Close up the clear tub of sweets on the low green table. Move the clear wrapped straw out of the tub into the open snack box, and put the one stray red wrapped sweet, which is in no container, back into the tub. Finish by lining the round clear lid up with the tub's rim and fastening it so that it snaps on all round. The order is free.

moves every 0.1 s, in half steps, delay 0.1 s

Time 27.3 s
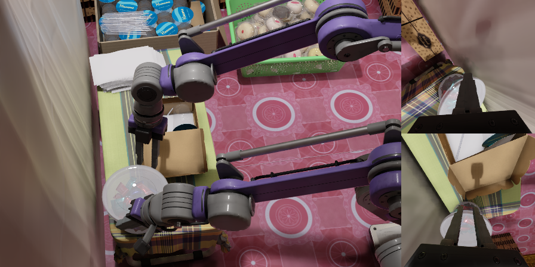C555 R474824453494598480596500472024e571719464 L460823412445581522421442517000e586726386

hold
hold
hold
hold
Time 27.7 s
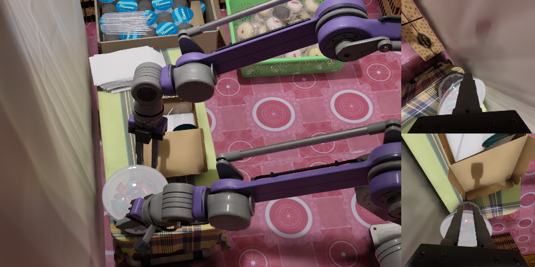C555 R474824453494598480596500472024e571719464 L460823412445581522421442517000e586726386

hold
hold
hold
hold
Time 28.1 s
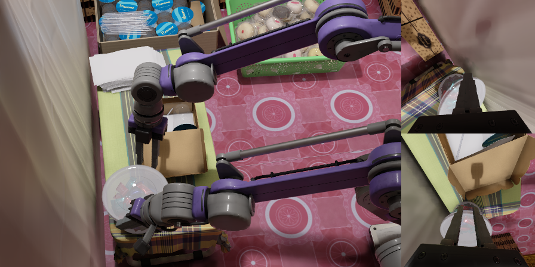C555 R474824453494598480596500472024e571719464 L460823412445581522421442517000e586726386

hold
hold
hold
hold
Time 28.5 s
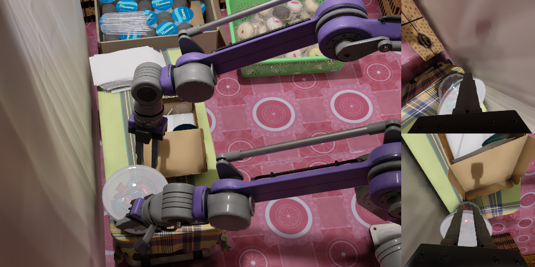C555 R474824453494598480596500472024e571719464 L460823412445581522421442517000e586726386

hold
hold
hold
hold
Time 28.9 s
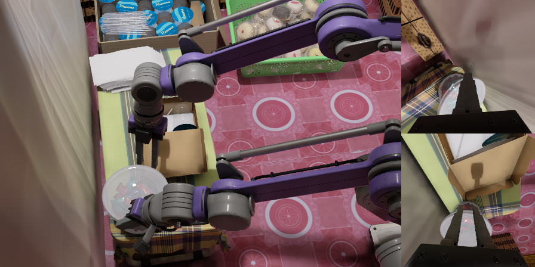C555 R474824453494598480596500472024e571719464 L460823412445581522421442517000e586726386

hold
hold
hold
hold
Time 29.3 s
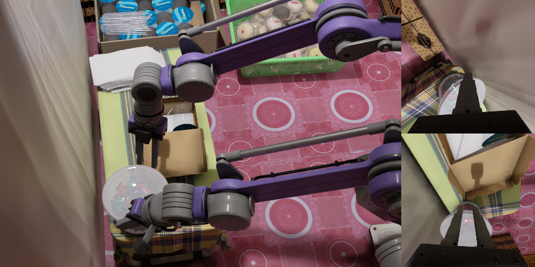C555 R474824453494598480596500472024e571719464 L460823412445581522421442517000e586726386

hold
hold
hold
hold
